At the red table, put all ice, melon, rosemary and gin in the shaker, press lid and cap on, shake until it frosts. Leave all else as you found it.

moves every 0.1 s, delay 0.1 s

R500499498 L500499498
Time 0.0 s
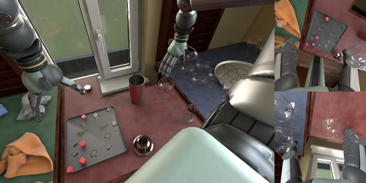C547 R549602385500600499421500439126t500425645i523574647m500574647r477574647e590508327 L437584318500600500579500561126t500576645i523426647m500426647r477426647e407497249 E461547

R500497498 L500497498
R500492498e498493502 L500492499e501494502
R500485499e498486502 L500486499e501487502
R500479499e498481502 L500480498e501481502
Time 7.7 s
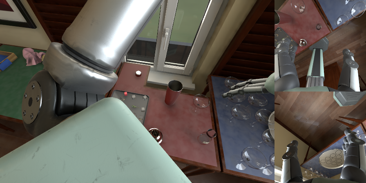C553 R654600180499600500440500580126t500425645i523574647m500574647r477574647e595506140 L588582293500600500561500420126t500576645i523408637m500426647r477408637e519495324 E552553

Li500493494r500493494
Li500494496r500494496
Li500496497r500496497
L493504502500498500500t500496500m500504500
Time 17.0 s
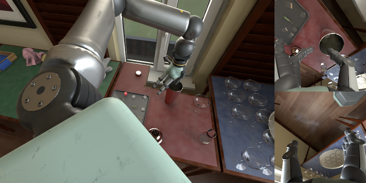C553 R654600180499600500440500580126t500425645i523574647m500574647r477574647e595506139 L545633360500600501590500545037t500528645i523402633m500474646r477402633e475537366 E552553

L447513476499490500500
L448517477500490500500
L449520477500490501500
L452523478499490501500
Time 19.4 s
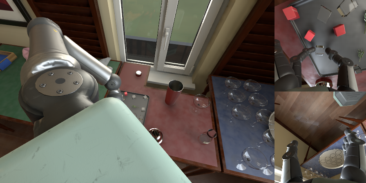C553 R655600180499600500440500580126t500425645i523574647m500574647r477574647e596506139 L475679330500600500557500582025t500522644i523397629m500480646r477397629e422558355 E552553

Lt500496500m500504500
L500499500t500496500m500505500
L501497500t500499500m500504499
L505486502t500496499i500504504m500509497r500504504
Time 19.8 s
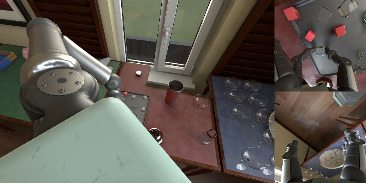C553 R655600180499600500440500580126t500425645i523574647m500574647r477574647e596506140 L476679331500600500557500582021t500520645i523397629m500482647r477397629e422558355 E552553

L510474504t500493497i500506505m500513494r500506505
L523463510i500506505m500512495r500506505
L536458516t500491497i500506505m500513496r500506505
L544458521i500506505m500512496r500506505
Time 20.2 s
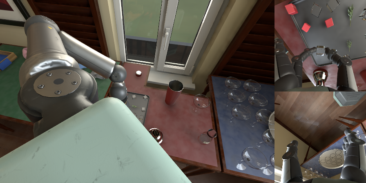C553 R655600180499600500440500580126t500425645i523574647m500574647r477574647e597506140 L486664335501600500557499582019t500520644i523403634m500484646r477403634e424556357 E552553

L547461522i500507505r500507505
L549462523
L550462523
Re501500501 L551464523i500505503r500505503e547480515
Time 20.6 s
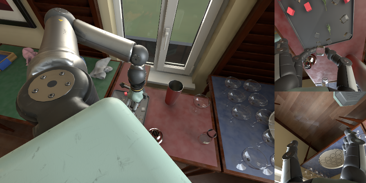C553 R655600180499600500440500580126t500425645i523574647m500574647r477574647e596506139 L504649343500600500557500582019t500520644i523410639m500483646r477410639e435554362 E552553

L552467522i500506503r500506503e552470512
L554471524500501500500e553465508
L554475525i500505503r500505503e553469503
L556482527i500505503r500505503e554477500
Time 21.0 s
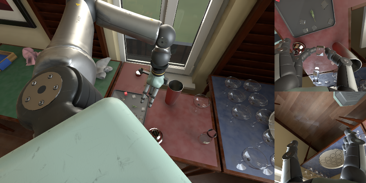C553 R655600180499600500440500580126t500425645i523574647m500574647r477574647e596506139 L528635353500600500557500582019t500520644i523416642m500483646r477416642e456543367 E552553

L556490526e555486497
L550497523i500502501r500502501e549496496
L539503518e540502495
L526508512
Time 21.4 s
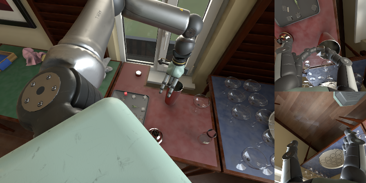C553 R654600180499600500440500580126t500425645i523574647m500574647r477574647e595506139 L552632364500600499557501582019t500520644i523420644m500483646r477420644e482536365 E552553

L514510507
L505507503
hold
hold
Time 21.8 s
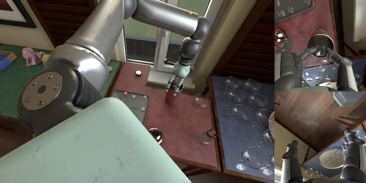C553 R654600180499600500440500580126t500425645i523574647m500574647r477574647e595506139 L557635365500600499557500582019t500520644i523419644m500483646r477419644e487537364 E552553

L499499500
Lt500493498i500501500m500509497r500501500
L499498500t500498499i500501500m500503499r500501500
L499497500t500501500i500499500m500499500r500499500
L499497500i500499500r500499500
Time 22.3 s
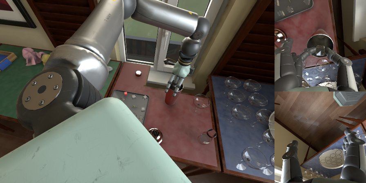C553 R654600180499600500440500580126t500425645i523574647m500574647r477574647e595506139 L557635366500600500557500582021t500520645i523420644m500482647r477420644e487537364 E552553

L499496500t500501500
L498495500t500501500m500499500
L498495500t500503500m500497500
L498494500t500507500i500493496m500492500r500493496
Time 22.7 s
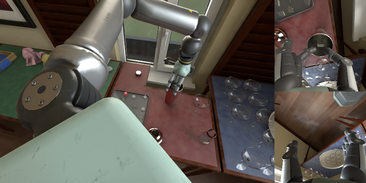C553 R654600180499600500440500580126t500425645i523574647m500574647r477574647e595506139 L557633366500600500557500582023t500522645i523419644m500481647r477419644e486536364 E552553

L496493499t500507500i500488493r500488493
L484496493500501500500i500488492m500494500r500488492
L470501486500502500500i500490493r500490493
L456508480500503500500i500494496r500494496
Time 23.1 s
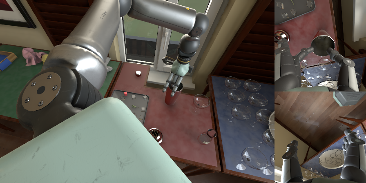C553 R654600180499600500440500580126t500425645i523574647m500574647r477574647e595506139 L550632363500600500558500581037t500528645i523408638m500474647r477408638e480536366 E552553

L447514476500504500500i500494495r500494495e457507505
L445521476500505500500e456509503
L448526476500505500500i500493494r500493494
L449533476499505500500i500494495r500494495
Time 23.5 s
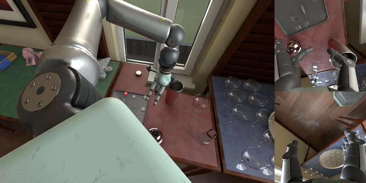C553 R655600180499600500440500580126t500425645i523574647m500574647r477574647e596506139 L528641353500600501564499577038t500529645i523402633m500473647r477402633e461541367 E552553

L453535479499504500500i500495496r500495496
L454538479500504500500
L455539479500505500500
L462533482500504500500
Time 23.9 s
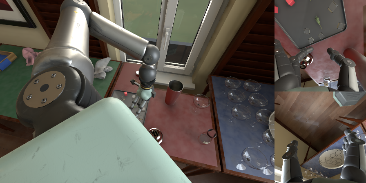C553 R655600180499600500440500580126t500425645i523574647m500574647r477574647e596506139 L508658344500600500569500572038t500529645i523397629m500473647r477397629e446550365 E552553

L469527486500503500500e478517493
L477520490500503500500e482516493
L484513494
L491507496
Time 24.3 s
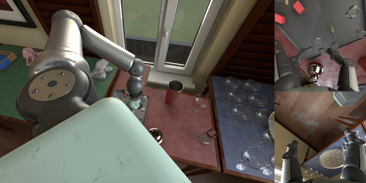C553 R655600180499600500440500580126t500425645i523574647m500574647r477574647e596506139 L498668340500600500572500570038t500529645i523397629m500473647r477397629e438557363 E552553

hold
hold
hold
L499512500500499500500t500497500m500504500
L499525501500498501500t500496500m500505500
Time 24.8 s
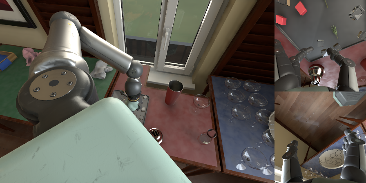C553 R655600180499600500440500580126t500425645i523574647m500574647r477574647e596506139 L497668340500600500572500570038t500529645i523397629m500473647r477397629e438557363 E552553

L499526500t500496500m500505500
L499519500t500496500m500505500
L499511500t500496500m500505500
Lt500496500m500505500
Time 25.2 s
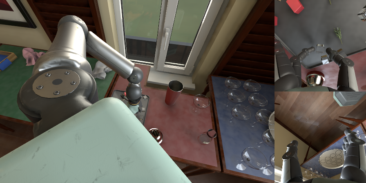C553 R655600180499600500440500580126t500425645i523574647m500574647r477574647e596506139 L497679340499600500571501571028t500524645i523397629m500479647r477397629e443561364 E552553

Lt500496500m500505500
Lt500496500m500505500
Lt500496500m500505500
L500496500t500498499m500504498
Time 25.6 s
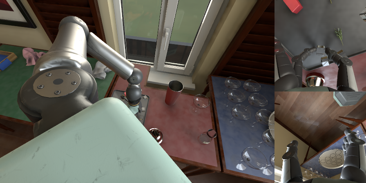C553 R655600180499600500440500580126t500425645i523574647m500574647r477574647e596506139 L497679340499600500571500571021t500521645i523397629m500483647r477397629e443561364 E552553

L503486501t500496498i500502502m500509496r500502502
L508474503t500493497i500506505m500514494r500506505
L519463509t500492497i500508506m500512495r500508506
L529455513i500507506m500512496r500507506
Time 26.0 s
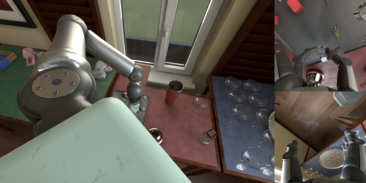C553 R655600180499600500440500580126t500425645i523574647m500574647r477574647e596506139 L500671341500600500571500571018t500521644i523401632m500485646r477401632e443558364 E552553

L536453516i500506505r500506505e522481508
L540455518i500507505r500507505e529479509
L541458519
L543459520
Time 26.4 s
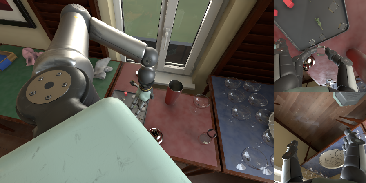C553 R655600180499600500440500580126t500425645i523574647m500574647r477574647e596506139 L514654347500600500571500571018t500521644i523407637m500485646r477407637e450551366 E552553

L544461520i500504502r500504502e539475503
L546465520i500504503r500504503e544465500
L549472522i500505503r500505503e547468497
L550480523
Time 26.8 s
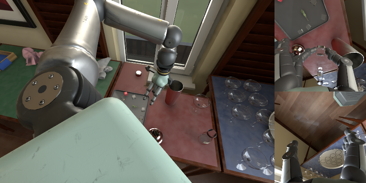C553 R655600180499600500440500580126t500425645i523574647m500574647r477574647e596506139 L536635356499600500571500571018t500521644i523413641m500485646r477413641e471537367 E552553

L545491521i500499499r500499499
L537501517i500499499r500499499
L524508512i500501500r500501500
L513510507
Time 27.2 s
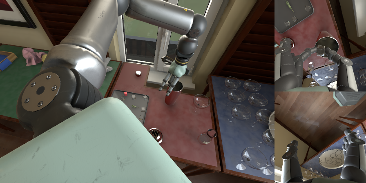C553 R654600180499600500440500580126t500425645i523574647m500574647r477574647e595506139 L554633364499600500571501571018t500521644i523415642m500485646r477415642e486536364 E552553

L504507503i500503502r500503502
Li500504502r500504502
hold
Li500501500r500501500
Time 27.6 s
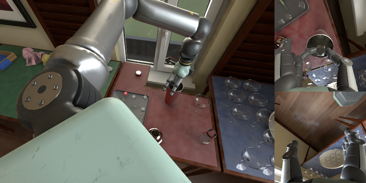C553 R654600180499600500440500580126t500425645i523574647m500574647r477574647e595506139 L557635366499600500571501571018t500521644i523419644m500485646r477419644e488537364 E552553

Lt500494498m500509497
L499498500t500498499m500503499
L499497500t500501500i500499500m500499500r500499500
L499496500
L499496499t500501500m500499500
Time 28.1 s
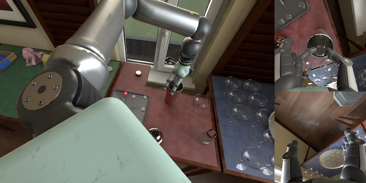C553 R654600180499600500440500580126t500425645i523574647m500574647r477574647e595506139 L557634366500600500571500571021t500521644i523419644m500483647r477419644e488537364 E552553

L498496499t500501500
L498495500t500503500m500497500
L498493500t500507500i500493496m500492500r500493496
L496493500500499500500t500507500i500489493m500491500r500489493
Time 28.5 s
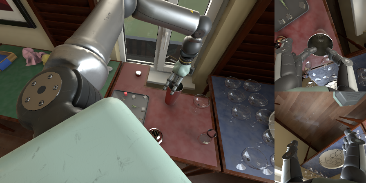C553 R654600180499600500440500580126t500425645i523574647m500574647r477574647e595506139 L557633366500600500571500571024t500523644i523419644m500482647r477419644e487536364 E552553

L484497502500495500500i500488492r500488492
L469501503500490500500t500502500i500488492r500488492
L454508505500485499500i500488491r500488491
L445515506500482499500i500491493m500499500r500491493e451509505
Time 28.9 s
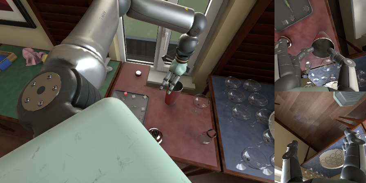C553 R654600180499600500440500580126t500425645i523574647m500574647r477574647e595506139 L548632367500600500563500578037t500529644i523405635m500474647r477405635e475537367 E552553

L443523506500481500500
L446527506500480500500i500497498
L448532505500480500500r500498498
L452535505500481500500
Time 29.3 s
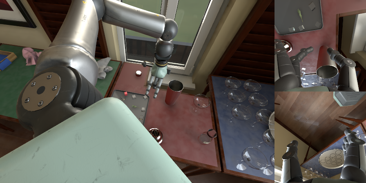C553 R655599180499600500440500580126t500425645i523574647m500574647r477574647e596506139 L525643370500600500537500593038t500529644i523399630m500473647r477399631e454544367 E552553

L453538504500481500500
L455538504500481500500r500497498
L461534504500483500500
L468527503500486500500r500498498
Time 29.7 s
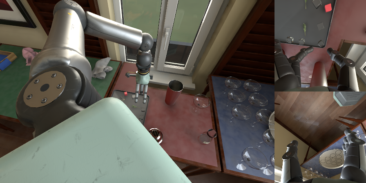C553 R655599180499600500440500580126t500425645i523574647m500574647r477574647e596506139 L505659372500600500510500600038t500529644i523398629m500473647r477399630e440551364 E552553

L477519502500490500500
L485513501500494500500
L492507500500497500500
hold
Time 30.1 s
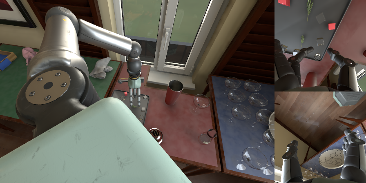C553 R655599180499600500440500580126t500425645i523574647m500574647r477574647e596506139 L497667374500600500497500600038t500529644i523398629m500473647r477397629e436553362 E552553

L499499500
hold
L499501500m500502500
L500513499501501500500t500496501m500505500
L500525499501502500500
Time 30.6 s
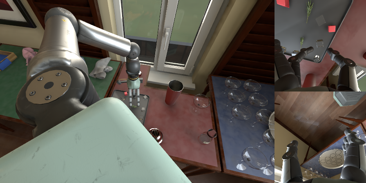C553 R655599180499600500440500580126t500425645i523574647m500574647r477574647e596506139 L497670374500600500497500600036t500528645i523398629m500475647r477397629e437554363 E552553

L499525499t500496500m500505500
L499520500t500495500m500505500e506512501
L499510500t500494500m500505500
Lm500505500
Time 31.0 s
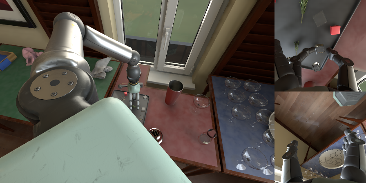C553 R655600180499600500440500580126t500425645i523574647m500574647r477574647e596506139 L497679374500600500498500600025t500523645i523398629m500480647r477397629e440558363 E552553

L499500499t500495500m500505500
Lt500499499m500502499
Lt500496498i500502502m500506497r500502502
L500498500t500493497i500506505m500511496r500506505
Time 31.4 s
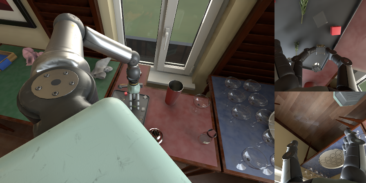C553 R655600180499600500440500580126t500425645i523574647m500574647r477574647e596506139 L497679374500600501498499600022t500522645i523398629m500482646r477397629e440558363 E552553

L502487499t500491497m500513495
L506473499i500506505m500512496r500506505
L515458498i500506505r500506505
L523449496i500507505r500506505
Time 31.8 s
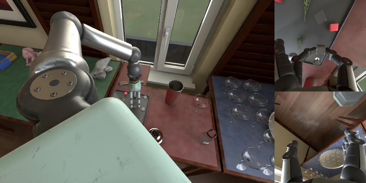C553 R655600180499600500440500580126t500425645i523574647m500574647r477574647e596506139 L500668373500600501498499600020t500521644i523404635m500483646r477404635e438556363 E552553

L530447496500500500500i500507505r500507505e512485505
Re501499501 L535446496i500507504e521481507
L538450495i500507504e530482508
L540455495i500507504r500504502e536482508
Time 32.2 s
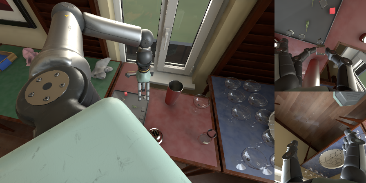C553 R655600180499600500440500580126t500425645i523574647m500574647r477574647e596506139 L514646371501600501498499600020t500521644i523413641m500483646r477411640e445549365 E552553

L546461494i500507504r500504503e543474508
L551468493e552468505
L557479493i500504502r500504502e561471501
L558490493r500499499e561484498
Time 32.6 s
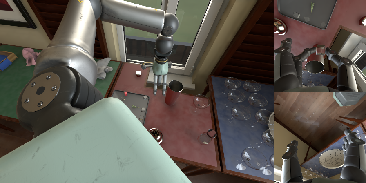C553 R655600180499600500440500580126t500425645i523574647m500574647r477574647e596506139 L536632368500600501498499600020t500521644i523419644m500483646r477415642e466537367 E552553

L552498494e554494496
L541504495i500502500r500501500e543500495
L526508497
L514510498
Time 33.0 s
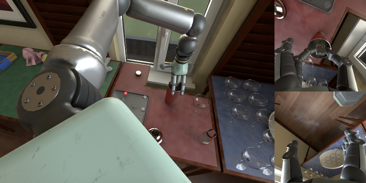C553 R654600180499600500440500580126t500425645i523574647m500574647r477574647e595506139 L554633366500600500498500600020t500521644i523422645m500483646r477416642e485536365 E552553

L506506499r500504502
hold
hold
Li500500501r500503501
hold
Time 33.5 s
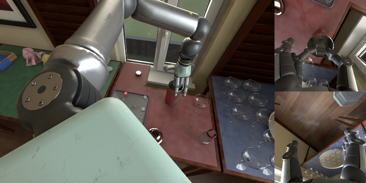C553 R654600180499600500440500580126t500425645i523574647m500574647r477574647e596506139 L557635365500600501498499600020t500521644i523422645m500483646r477420644e487537364 E552553

hold
L498499500t500496499i500501500m500506498
L498498500t500499500i500500499m500501500r500498500
L499496500t500501500m500499500
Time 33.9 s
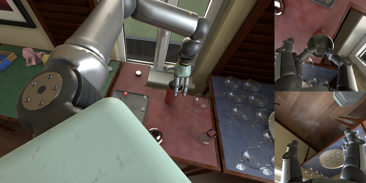C553 R654600180499600500440500580126t500425645i523574647m500574647r477574647e595506139 L557635366500600501498499600021t500521645i523423645m500482646r477421645e487537364 E552553

L499495500t500501500
L499495500t500501500m500499500
L499495500t500502500r500501500
L499494500t500505500i500495498m500494500r500497498
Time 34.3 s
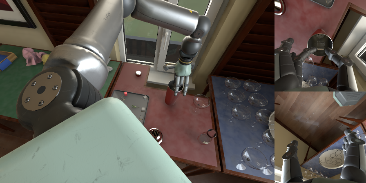C553 R654600180499600500440500580126t500425645i523574647m500574647r477574647e595506139 L557633366500600501498499600024t500522645i523422644m500481646r477420645e486536364 E552553

L496493500t500506500i500489494m500492500r500490494
L483495501499497500500i500482490r500487492
L467500502499494500500i500484490r500487491
L451505503498491500500i500487491r500488491
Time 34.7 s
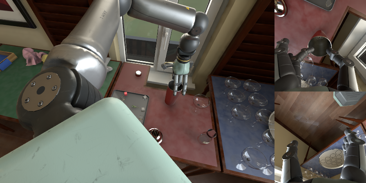C553 R654600180499600500440500580126t500425645i523574647m500574647r477574647e595506139 L550631366500600500494500600036t500528645i523406636m500474646r477409638e479536366 E552553

L441509504497489500500t500501500i500492494r500489492
L439514504497489499500e442512501
L439519504497489499500i500497497e444513496
L442524504498488500500r500499499
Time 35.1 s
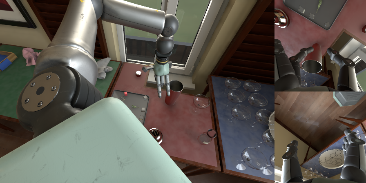C553 R655600180499600500440500580126t500425645i523574647m500574647r477574647e596506139 L525637368502600496477504597037t500528645i523398630m500473646r477398630e454541366 E552553

L444527503498488500500
L446530503497489499500i500496496
L446534503497489499500i500496496r500499499
L448534503498489499500i500496496
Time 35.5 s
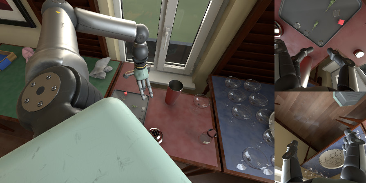C553 R655599180499600500440500580126t500425645i523574647m500574647r477574647e596505139 L501650370504600492461509592037t500528645i523401632m500473646r477398630e432549361 E552553

L449534503498489499500i500496496
L455530502498490499500i500496496
L465524501499492500500i500496496
L473518501500494500500e488501492
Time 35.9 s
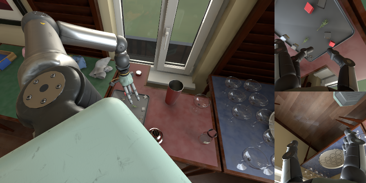C553 R655599180499600500440500580126t500425645i523574647m500574647r477574647e596505139 L482664372506599490448512585037t500528645i523401633m500473646r477397629e420554354 E552553

L483511501500496499500
L491505501
Li500496496
L500499499500500500500
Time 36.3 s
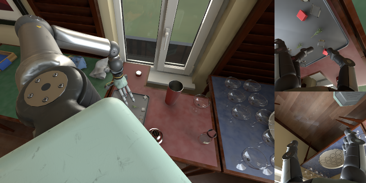C553 R655600180499600500440500580126t500425645i523574647m500574647r477574647e596506139 L478668373507599490445512583037t500528645i523402633m500473646r477397629e417555352 E552553

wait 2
Li500496496
hold
L500499499
hold
Li500496496
hold
Li500494494
L500506499503501502500t500497500i500495496m500503500
L501519498508503506500t500495500m500505500
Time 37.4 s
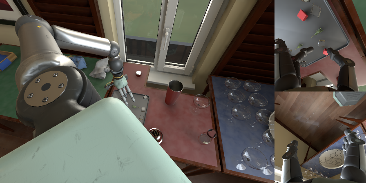C553 R655600180499600500440500580126t500425645i523574647m500574647r477574647e596506139 L478668373507599490445512583037t500528645i523402633m500473646r477397629e418555353 E552553

L501526498509504506500
L500524499506502503500t500495500m500505500e516505508
L499515500502500501500t500495500m500505500e508506503
L498507499t500495500m500505500
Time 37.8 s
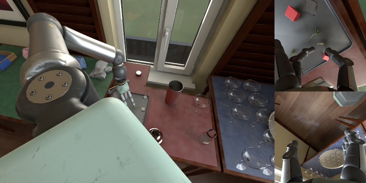C553 R655600180499600500440500580126t500425645i523574647m500574647r477574647e596506139 L478678372500600500448500585027t500523645i523398629m500479646r477397629e424556357 E552553

Lt500495500m500505500
Lt500495500m500505500
L499500499t500498499m500504499r500501501
L499499499t500495498i500503502m500509497r500505504
